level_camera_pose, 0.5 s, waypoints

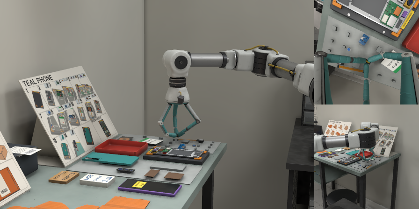R 73 467 1684, 0 100 0, -91 0 41, 8, tips 0 -9 165, 10 5 167, -10 4 167. Base. Camera 476, 0 19 98, 100 0 0
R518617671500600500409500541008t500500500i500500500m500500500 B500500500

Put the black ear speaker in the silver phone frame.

R506616653499600497479503598000t500502499i495498497m505498497
